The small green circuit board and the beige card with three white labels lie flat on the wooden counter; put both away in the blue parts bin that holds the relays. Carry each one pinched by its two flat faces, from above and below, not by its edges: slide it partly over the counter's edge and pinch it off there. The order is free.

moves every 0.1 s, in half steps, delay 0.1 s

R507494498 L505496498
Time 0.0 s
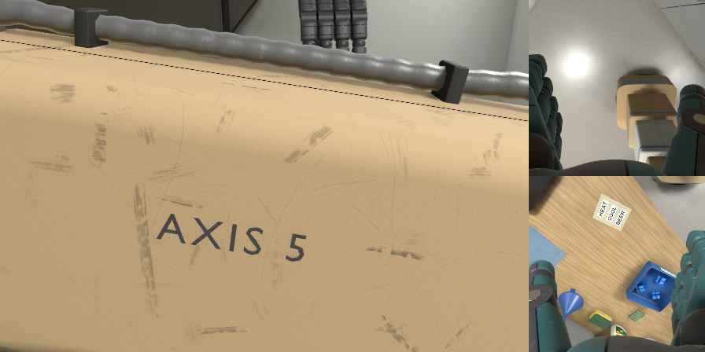C521 R529520470500600501504501400156t500404681i543593684m514593684r486593684l457593684e601410470 L470573279500600500498500600156t500597680i543407683m514407683r486407683l457407683e554513273

R509498499 L505502498
R509510499e484508486 L503514499e490504505
R510528497e487528489 L503530499e490522505
R510542497e483536487 L505542498e492534505
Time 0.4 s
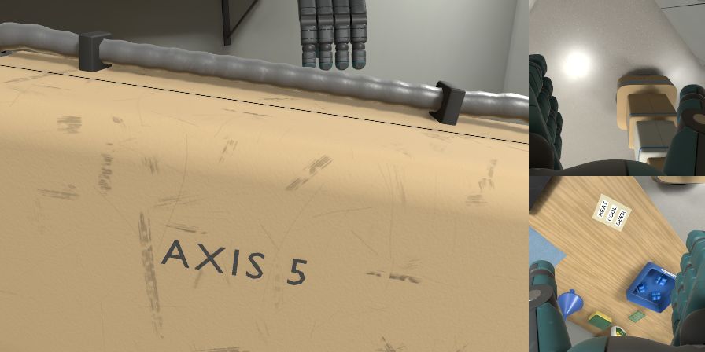C521 R529522470500600501504501400156t500404681i543593684m514593684r486593684l457593684e601410470 L470576279500600500498500600156t500597680i543407683m514407683r486407683l457407683e554514273

R507548498e475532482 L503548497e492532505
R507542498e478532484 L503544499e492530505
R507536498e483534487 L503540499e492532505
R507534498e485536488 L505536498e492532504
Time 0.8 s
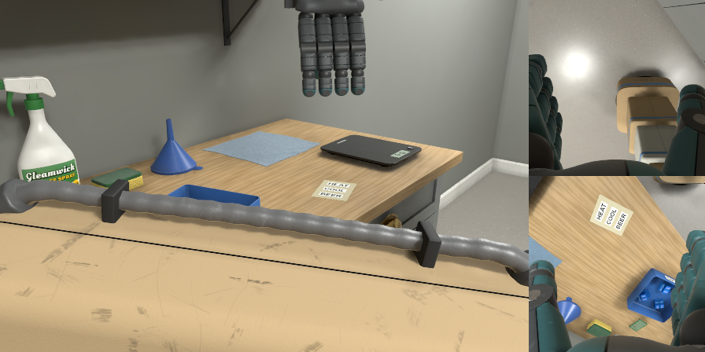C521 R529533470500600501504501400156t500404681i543593684m514593684r486593684l457593684e600420470 L470586279500600500498500600156t500597680i543407683m514407683r486407683l457407683e554524273

R509536499e483536487 L505540498e492532504
R508536496e485536488 L505540498e490532503
R508532496e489536490 L503534499e490532503
R507520498e496534494 L503522499e490528503
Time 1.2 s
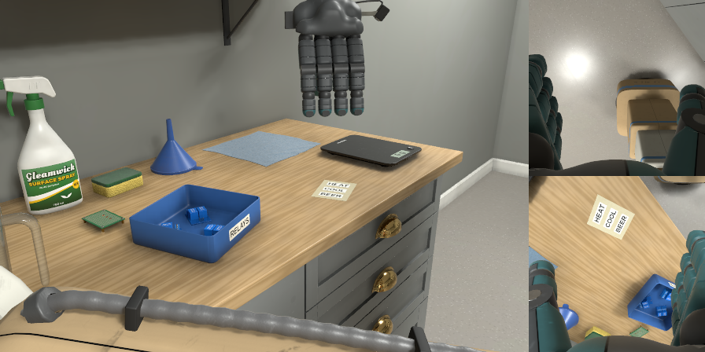C521 R529542470500600501504501400156t500404681i543593684m514593684r486593684l457593684e600429470 L471596279500600500498500600156t500597680i543407683m514407683r486407683l457407683e554534273

R509506499
hold
hold
hold
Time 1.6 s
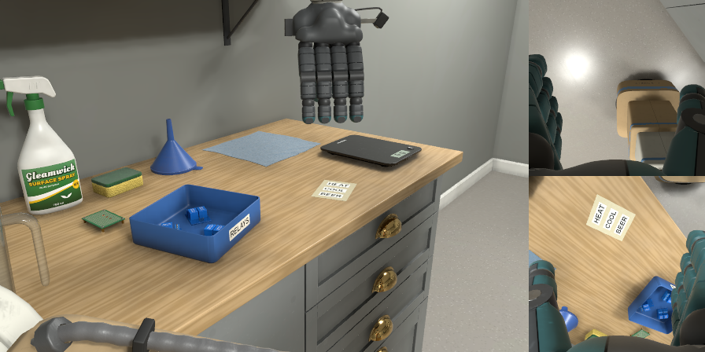C521 R529545470500600501504501400156t500404681i543593684m514593684r486593684l457593684e602435471 L470597279500600500498500600156t500597680i543407683m514407683r486407683l457407683e554539273

hold
hold
R506496496499500502500
R503498491494502504500
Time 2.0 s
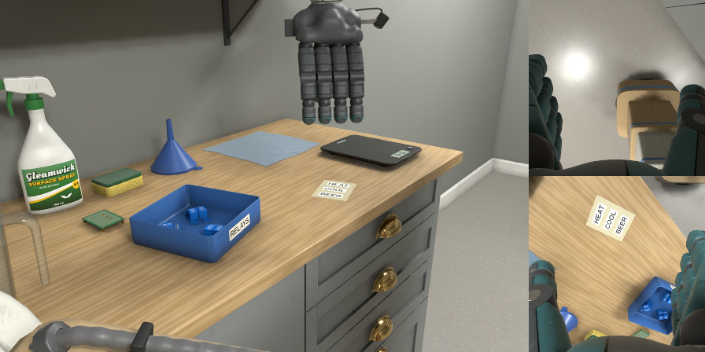C521 R529545470500600501504501400156t500404681i543593684m514593684r486593684l457593684e601435471 L470598279500600500498500600156t500597680i543407683m514407683r486407683l457407683e554538273

R498500482488504508500
R491502473483504513500
R485502467477506517500
R477500459473508522500
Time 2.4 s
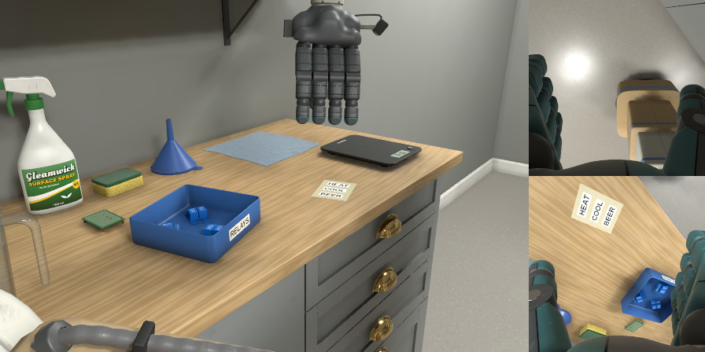C521 R526546466493599491501491400156t500404681i543593684m514593684r486593684l457593684e603438473 L470598279500600500498500600156t500597680i543407683m514407683r486407683l457407683e554539273

R470496455467510526500
R464488453464514529500
R458482452460518532500
R453474455457520535500
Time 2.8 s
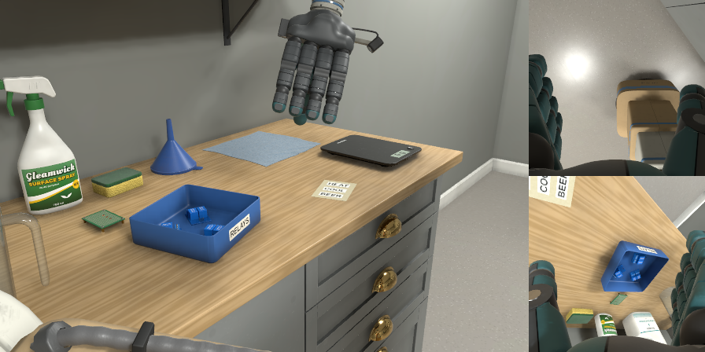C521 R516546456472591468497466406156t500404681i543593684m514593684r486593684l457593684e609446480 L470598279500600500498500600156t500597680i543407683m514407683r486407683l457407683e554538273

R450466462456524537500
R448458472456528537500
R449454483455532537500
R452452497453536536500
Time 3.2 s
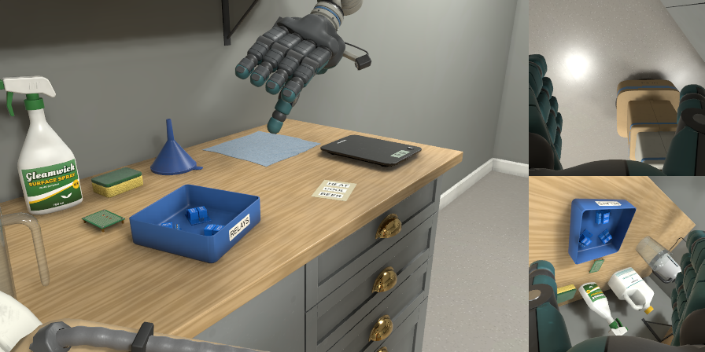C521 R502539448443566451493437423156t500404681i543593684m514593684r486593684l457593684e615460488 L470598279500600500498500600156t500597680i543407683m514407683r486407683l457407683e554538273

R456456509454540532500
R461462520456542526500
R467472526458542523500
R475484533460542517500
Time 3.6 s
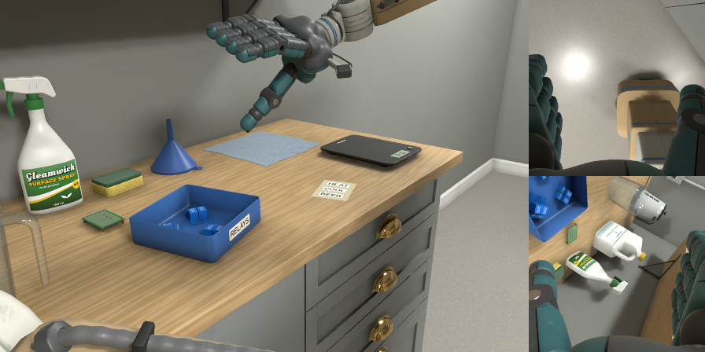C521 R489531451418535455490413451156t500404681i543593684m514593684r486593684l457593684e622479492 L470598279500600500498500600156t500597680i543407683m514407683r486407683l457407683e554538273

R481496535459540513500
R488510532459538506500
R495520526463534501500
R499528519465532498500
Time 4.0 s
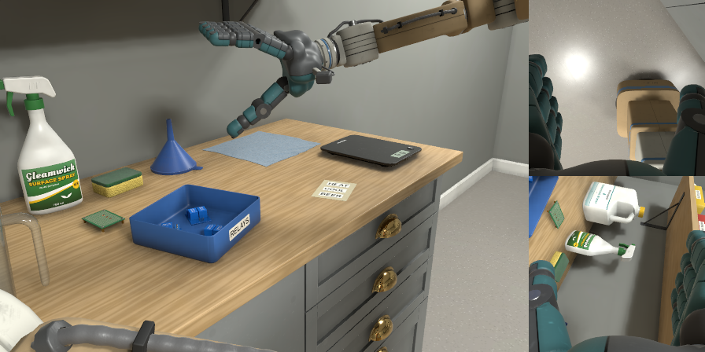C521 R483533459405518473486403483156t500404681i543593684m514593684r486593684l457593684e626502492 L470598279500600500498500600156t500597680i543407683m514407683r486407683l457407683e554538273

R502534511468528495500
R506536502470522493500
R508536496474516490500
R509534493478512490500
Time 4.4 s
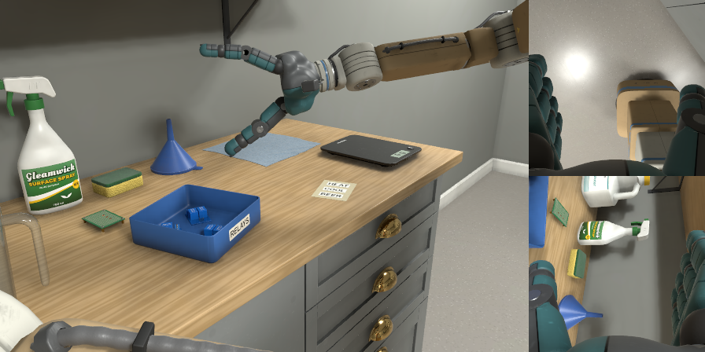C521 R481542462402517487481402510156t500404681i543593684m514593684r486593684l457593684e628520486 L470598279500600500498500600156t500597680i543407683m514407683r486407683l457407683e554538273

R509528488482510491500
R509520488486508493500
R508512490491504497500
R507506492494502498500
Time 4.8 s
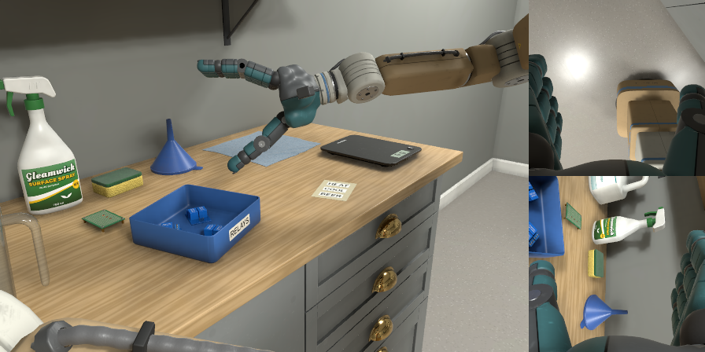C521 R481548460403522491477406524156t500404681i543593684m514593684r486593684l457593684e628529482 L470598279500600500498500600156t500597680i543407683m514407683r486407683l457407683e554538273

hold
hold
hold
hold
hold
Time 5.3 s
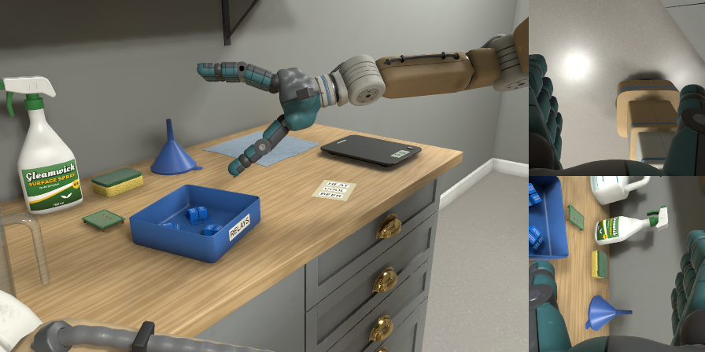C521 R481549460403522491476406525156t500404681i543593684m514593684r486593684l457593684e628531481 L470598279500600500498500600156t500597680i543407683m514407683r486407683l457407683e554538273

R509492499
R511490498
R510490497
hold
hold
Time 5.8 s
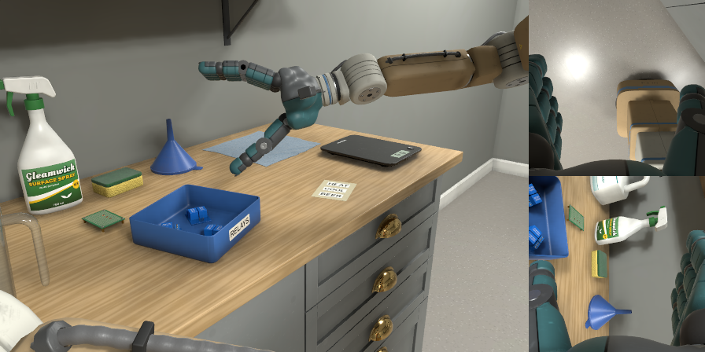C521 R482549460403523491476406525156t500404681i543593684m514593684r486593684l457593684e628530482 L470598279500600500498500600156t500597680i543407683m514407683r486407683l457407683e554538273

R499488497498502499500t500504500i500496500m500496500r500496500l500496500
R493482495496504500500t500510500i500490500m500490500r500490500l500490500
R488478491492506499500t500511500i500488500m500488500r500488500l500488500
R484476490491508497500t500510500i500489500m500489500r500489500l500489500
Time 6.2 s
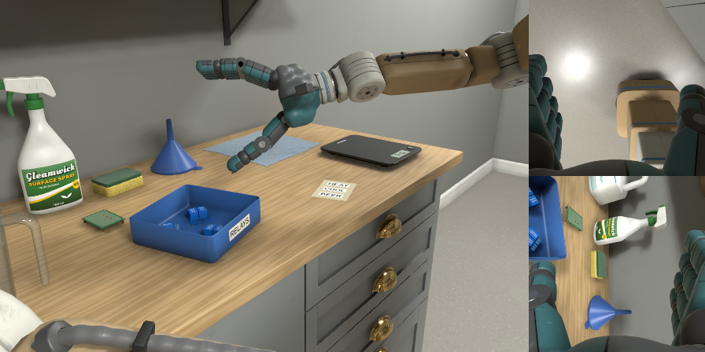C521 R480547459403523492476407527156t500407681i543589684m514589684r486589684l457589684e627530482 L470598279500600500498500600156t500597680i543407683m514407683r486407683l457407683e554538273

R479474488489508496500t500509499i500489500m500489500r500489500l500489500
R475474487487508495500t500509499i500489500m500489500r500489500l500489500
R473480488485508494500t500509499i500489499m500489499r500489499l500489499
R473488488485508494500t500510499i500490499m500490499r500490499l500490499
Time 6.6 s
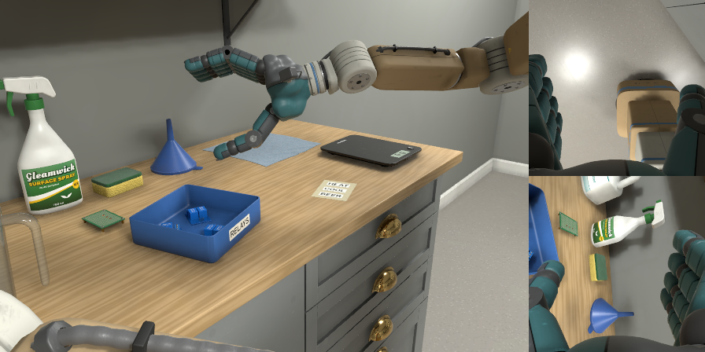C521 R475543457403525496475410537130t500419681i543575684m514575684r486575684l457575684e620533480 L470598279500600500498500600156t500597680i543407683m514407683r486407683l457407683e554538273

R473496488485508494500t500511500i500489500m500489500r500489500l500489500
R473504488485508494500t500511500i500488500m500488500r500488500l500488500
R471514487486508493500t500511500i500487500m500487500r500487500l500487500
R468518484484506492500t500511500i500488500m500488500r500488500l500488500
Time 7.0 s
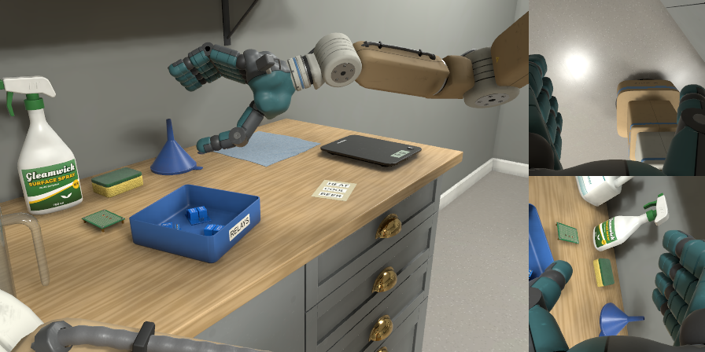C521 R468543456404529499474417549107t500429681i543562684m514562684r486562684l457562684e612539475 L470598279500600500498500600156t500597680i543407683m514407683r486407683l457407683e554539273

R466520483484506492500t500511500i500488500m500488500r500488500l500488500
R465520481486508493500t500511500i500488500m500488500r500488500l500488500
R465518481486508491500t500511500i500488500m500488500r500488500l500488500
R465514481486508491500t500511500i500488500m500488500r500488500l500488500
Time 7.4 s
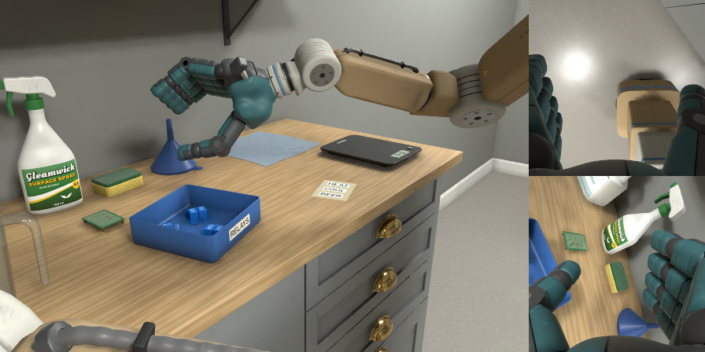C521 R460549453406535500472425560082t500440681i543548684m514548684r486548684l457548684e602546467 L470598279500600500498500600156t500597680i543407683m514407683r486407683l457407683e554539273

R464510482484508490500t500512500i500488500m500488500r500488500l500488500
R463508484486508491500t500512500i500488500m500488500r500488500l500488500
R462506486486506493500t500512500i500495500m500495500r500495500l500495500
R464508487486506493500t500512500i500495500m500495500r500495500l500495500
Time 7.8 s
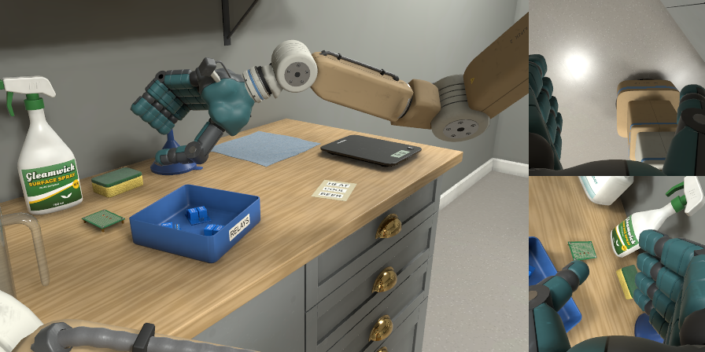C521 R451552450409542501470434569057t500452681i543534684m514534684r486534684l457534684e591549459 L470598279500600500498500600156t500597680i543407683m514407683r486407683l457407683e554539273

R466508488486508491500t500512500
R465508485484508490500t500503499
R466512483484506490500t500509497i500495499m500495499r500495499l500495499
R468514482486506491500t500505500i500499500m500499500r500499500l500499500
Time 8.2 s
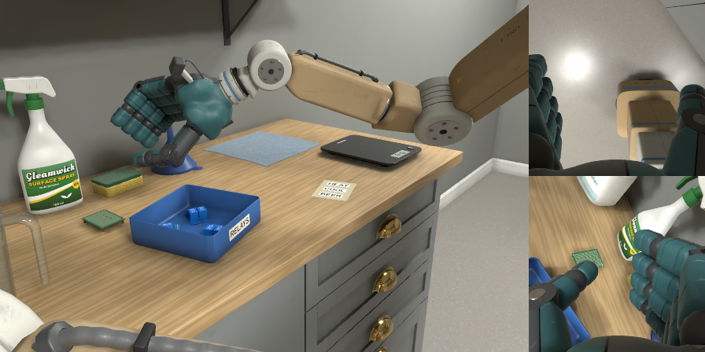C521 R444555448412547501470443577043t500462681i543530684m514530684r486530684l457530684e581548453 L470598279500600500498500600156t500597680i543407683m514407683r486407683l457407683e554539273

R469514480486506491500t500506499i500498500m500498500r500498500l500498500
R467514479486508491500t500511498i500496499m500496499r500496499l500496499
R467516479486508491500t500499500i500501500m500501500r500501500l500501500
R465518479487508489500t500499501
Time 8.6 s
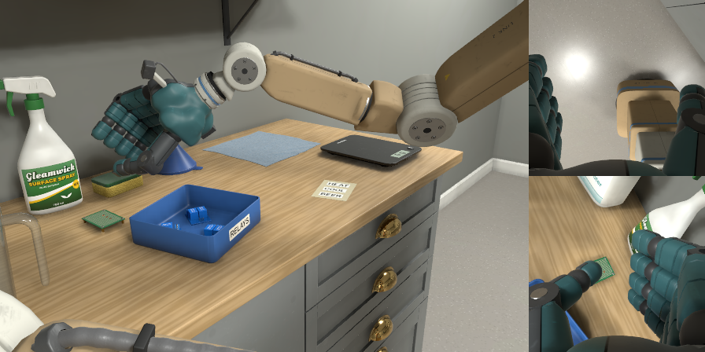C521 R435559444416554499471456585033t500468680i543527683m514527683r486527683l457527683e571546446 L470598279500600500498500600156t500597680i543407683m514407683r486407683l457407683e554539273

R466518483489508490500
R464518487490508492500
R469520491492508493500
R473520492491506495500
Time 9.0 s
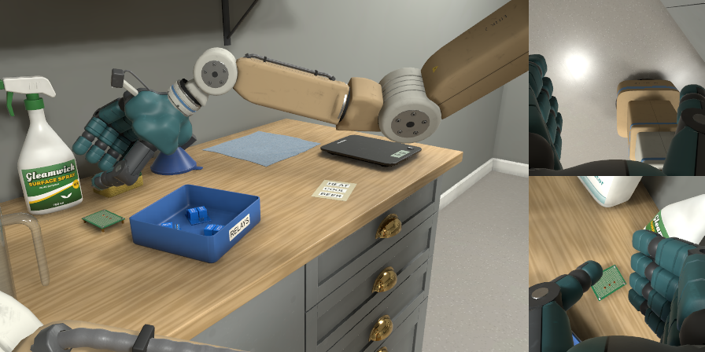C521 R426565441420560498473467590035t500468680i543528683m514528683r486528683l457528683e562541439 L470598279500600500498500600156t500597680i543407683m514407683r486407683l457407683e554539273

R475520497493506495500
R479520499493506495500
R482520498495506496500
R487518500497506497500
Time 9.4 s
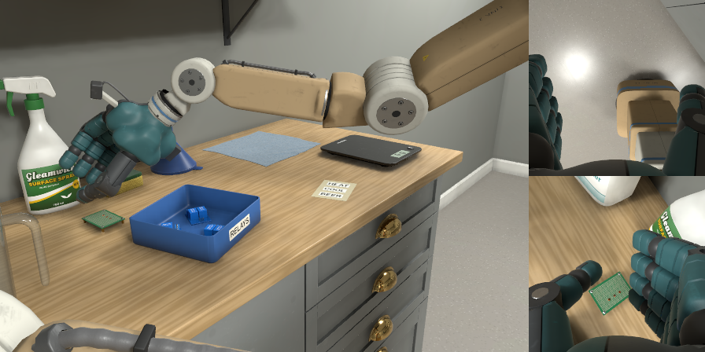C521 R419570440423564498476474593036t500467680i543529683m514529683r486529683l457529683e554536434 L470598279500600500498500600156t500597680i543407683m514407683r486407683l457407683e554539273

R492512499497504497500
R496508499496504499500
R501506498
R503504499498502499500
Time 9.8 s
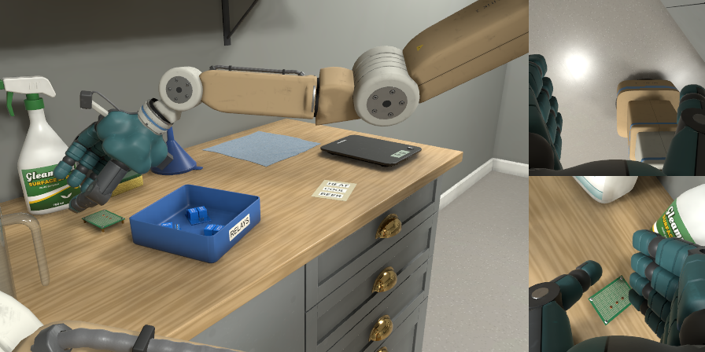C521 R416575441424565498478478595036t500467680i543529683m514529683r486529683l457529683e550532431 L470598279500600500498500600156t500597680i543407683m514407683r486407683l457407683e554539273

R503500497
hold
hold
hold
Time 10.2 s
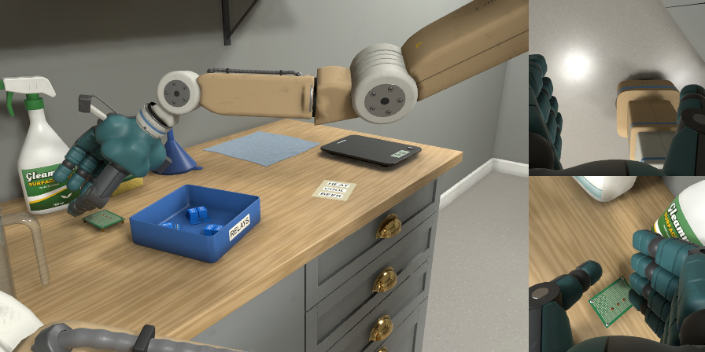C521 R415576441425566498479479595036t500467680i543529683m514529683r486529683l457529683e549531431 L470598279500600500498500600156t500597680i543407683m514407683r486407683l457407683e554539273

R508498490501500498500
R511506476501500496500
R512512473
R511514483501500498500
R508510495
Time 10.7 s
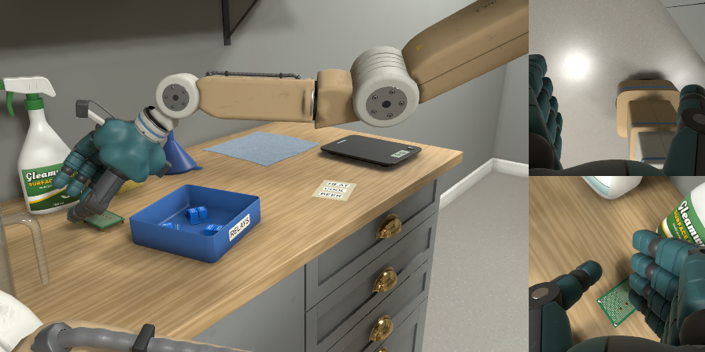C521 R416578437426567498479478595036t500467680i543529683m514529683r486529683l457529683e549532429 L470598279500600500498500600156t500597680i543407683m514407683r486407683l457407683e554539273

R505504498
R507504498
hold
R510502502l500501500
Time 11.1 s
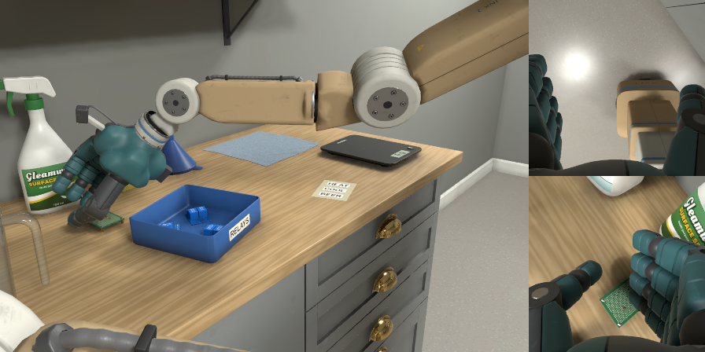C521 R416580437426567499479478595036t500467680i543529683m514529683r486529683l457529683e549532428 L471598279500600500498500600156t500597680i543407683m514407683r486407683l457407683e554539273

R513502505496500499500
R518500515495500496500
R523500524493500495500l500501501
R531500533493500495500
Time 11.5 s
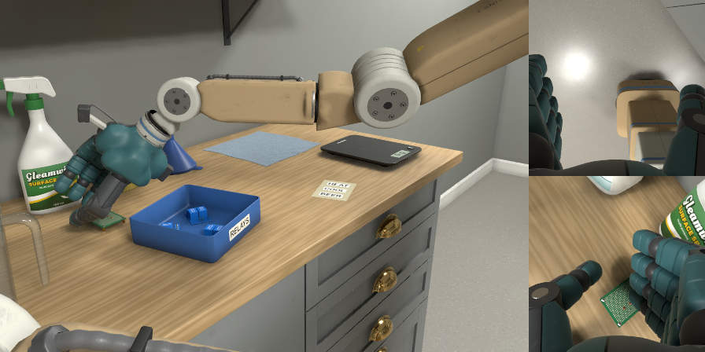C521 R417579438426568498478479595036t500467680i543529683m514529683r486529683l457529683e550532429 L470598279500600500498500600156t500597680i543407683m514407683r486407683l457407683e554539273

R535502538492500493500
R537502544492500493500
R538502546493500491500
R541502549493500491500
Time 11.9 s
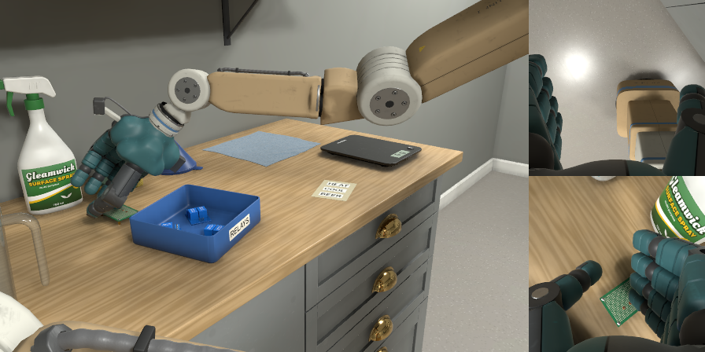C521 R422579446429570495477484596036t500467680i543529683m514529683r486529683l457529683e553533436 L471598279500600500498500600156t500597680i543407683m514407683r486407683l457407683e554539273

R542502554491500490500
R543502556491502490500l500502501
R542502554493502491500
R543504552495500492500
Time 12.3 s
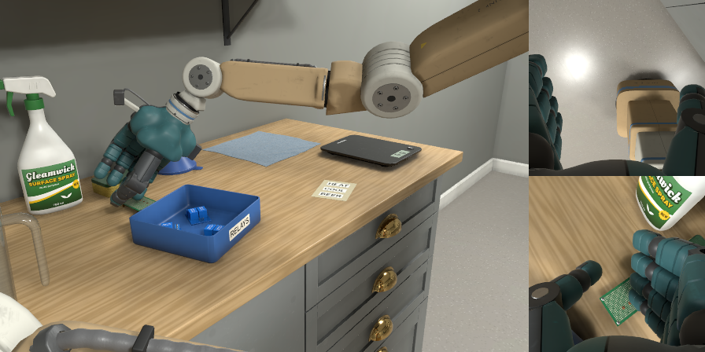C521 R430579456433574491477491597036t500467680i543529683m514529683r486529683l457529683e556531444 L470598279500600500498500600156t500597680i543407683m514407683r486407683l457407683e554539273

R543502552494500493500
R545502553494500493500
R546502549496500494500
R548502543496500494500
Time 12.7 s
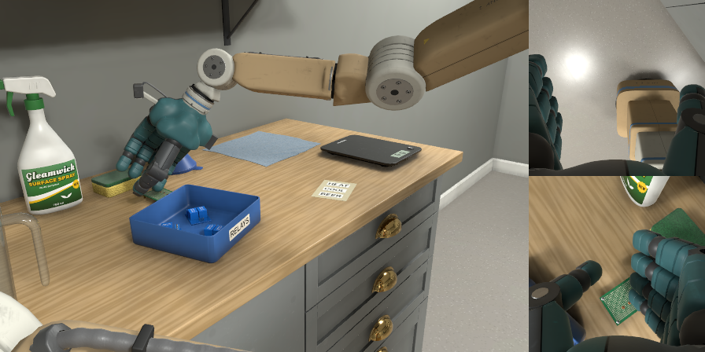C521 R438578467437577489476495597036t500467680i543529683m514529683r486529683l457529683e560530451 L470598279500600500498500600156t500597680i543407683m514407683r486407683l457407683e554539273

R555502542496500494500
R559500537498498495500
R562500529
R561498518499498497500
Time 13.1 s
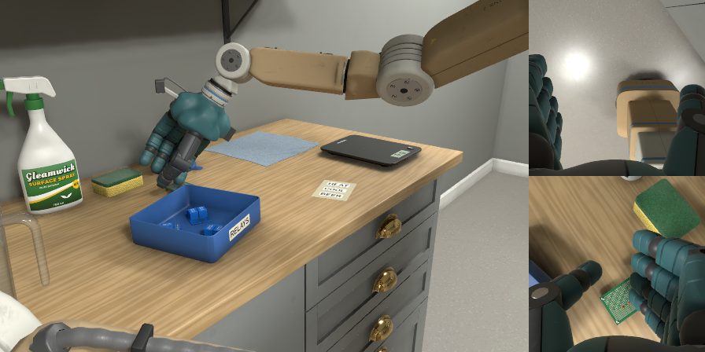C521 R448578476440579487475497597036t500467680i543529683m514529683r486529683l457529683e568530459 L470598279500600500498500600156t500597680i543407683m514407683r486407683l457407683e554539273

R566498512
R567496503500496500500
R565494496
R564494489500496500500l500502501
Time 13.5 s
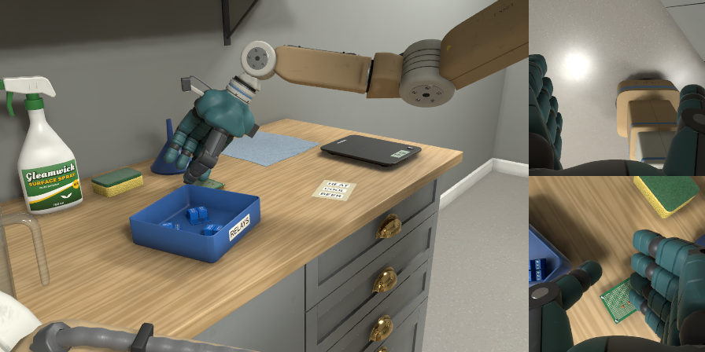C521 R460579478441579486473497596036t500467680i543529683m514529683r486529683l457529683e581534467 L470598279500600500498500600156t500597680i543407683m514407683r486407683l457407683e554539273

R563494485501496503500l500501501
R561494478501494503500l500501500
R564494472501494503500l500501500
R560496469501496503500l500501500
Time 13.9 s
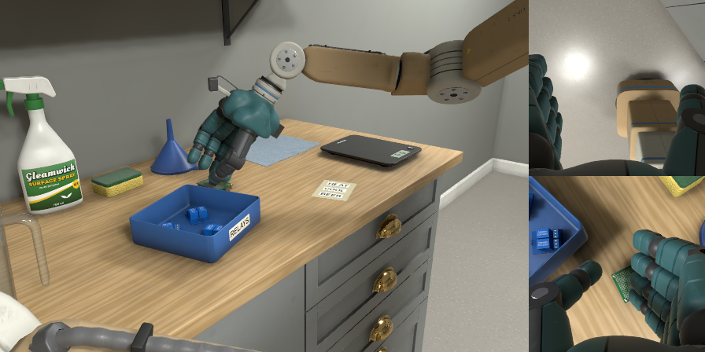C521 R474579475440579486471495595036t500467680i543529683m514529683r486529683l457529683e596534474 L470598279500600500498500600156t500597680i543407683m514407683r486407683l457407683e554539273

R557496468503496503500l500501500
R556494465503494503500l500501500
R556496463501494503500l500501500
R554498464501496503500l500501500
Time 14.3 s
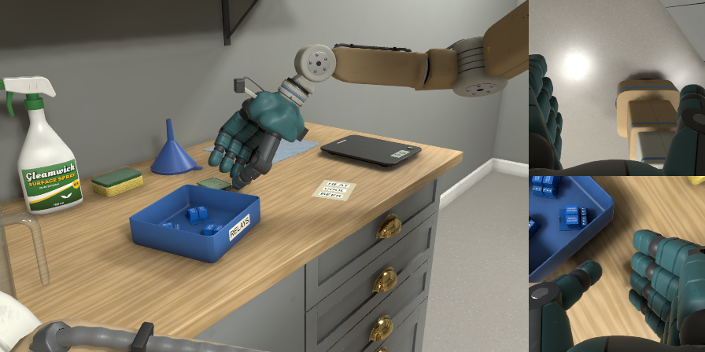C521 R486579467439578486468492594036t500467680i543529683m514529683r486529683l457529683e610532479 L470598279500600500498500600156t500597680i543407683m514407683r486407683l457407683e554538273

R553500466501496503500l500501500
R553500466l500501500
R554500464499496502500l500501500
R554498462501496503500l500501500
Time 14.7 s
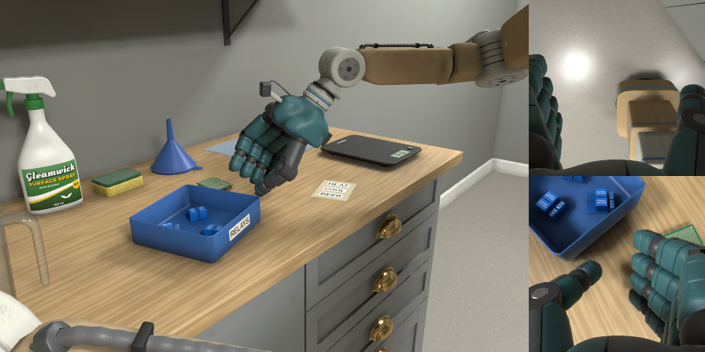C521 R497580460438577485465490593036t500467680i543529683m514529683r486529683l457529683e621529483 L470598279500600500498500600156t500597680i543407683m514407683r486407683l457407683e554538273

R553498460501496503500l500501500
R548498458l500501500
R543500454499498502500l500501500
R536500449499496502500l500501500
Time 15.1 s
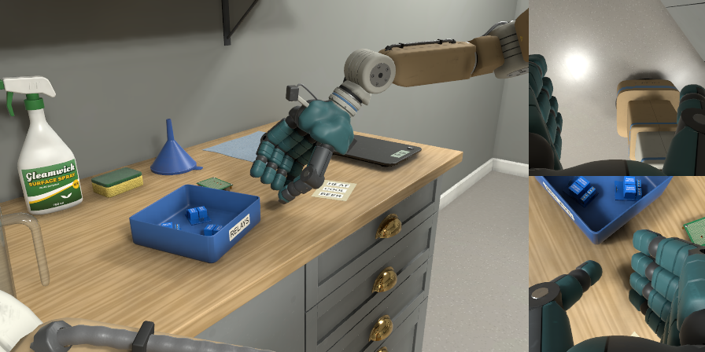C521 R508580451437576484463489592036t500467680i543529683m514529683r486529683l457529683e630525484 L471598279500600500498500600156t500597680i543407683m514407683r486407683l457407683e553538273

R529498445499496502500l500501500
R520498441499498502500l500501500
R513500441497498501500l500501500
R506500444497496501500l500500501
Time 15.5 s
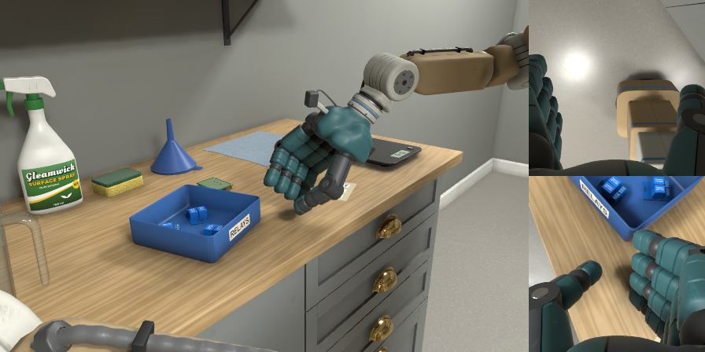C521 R513581439436575483462488592036t500467680i543529683m514529683r486529683l457529683e634532480 L470598279500600500498500600156t500597680i543407683m514407683r486407683l457407683e553538273

R501498451l500500501
R500498460499498502500l500501500
R501500468l500501500
R501500479l500501500
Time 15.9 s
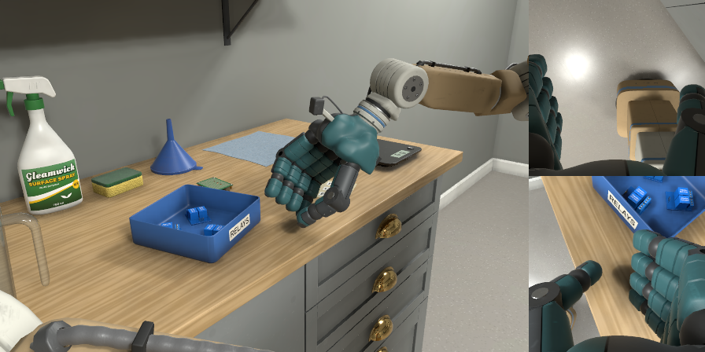C521 R514582429435574481460489591036t500467680i543529683m514529683r486529683l457529683e634545471 L470598279500600500498500600156t500597680i543407683m514407683r486407683l457407683e553538273

Rl500501500
Rl500501500
Rl500501500
Rl500501500
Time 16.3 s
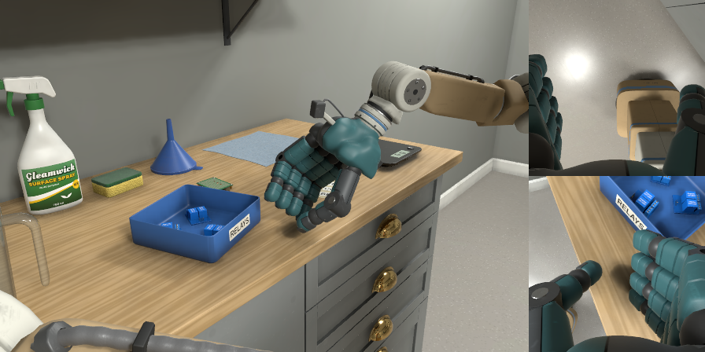C521 R513582426435574481460489591036t500467680i543529683m514529683r486529683l457529683e633549468 L470598279500600500498500600156t500597680i543407683m514407683r486407683l457407683e554538273

R504492501503496499500t500495500i500506500m500506500r500506500l500506500
R504488506506490496500t500489500i500512500m500512500r500512500l500512500
R505482510510482491500t500489500
R505478515511478487500
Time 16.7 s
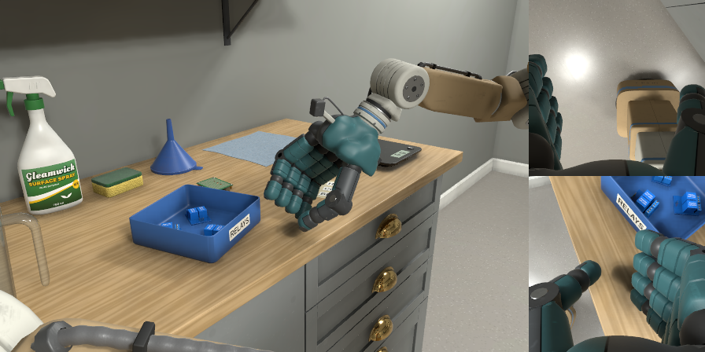C521 R514581427437575480457488589044t500464680i543534683m514534683r486534683l457534683e632546470 L471598279500600500498500600156t500597680i543407683m514407683r486407683l457407683e553538273

R506474517514474484500
R508472518516472485500
R509470516516470485500
R506472517516472485500
